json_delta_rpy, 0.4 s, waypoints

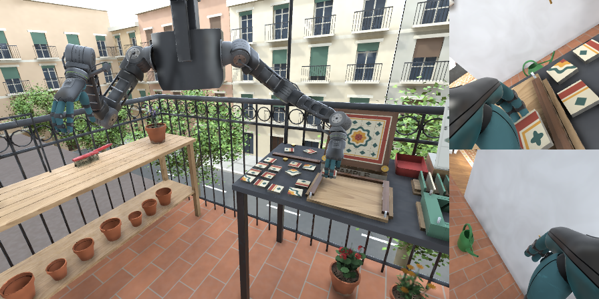R 557 -244 375, 0 0 -100, 100 0 0, 96, tips 15 -12 123, 21 106 124, 4 106 125, -13 107 122. L 307 622 66, -1 0 -100, -93 38 1, 50, tips 15 -15 124, 23 -80 125, 6 -80 125, -10 -43 56. Base. Camera 1209 273 533, -93 -10 -36, -8 99 -6

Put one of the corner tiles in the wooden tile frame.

{"right": {"position": {"x": -0.2, "y": 0.1, "z": -0.6}}, "left": {"position": {"x": 14.0, "y": 75.0, "z": -0.4}, "rotation": {"roll": 0.8, "pitch": -0.3, "yaw": 41.2}, "grip": 0.36, "thumb": {"thumb_x": 1.0, "thumb_y": -19.1, "thumb_z": -3.3}, "index": {"index_x": -0.3, "index_y": 9.5, "index_z": -1.0}, "middle": {"middle_x": 0.2, "middle_y": 9.4, "middle_z": -1.8}, "ring": {"ring_x": 0.0, "ring_y": 0.6, "ring_z": 0.5}}}
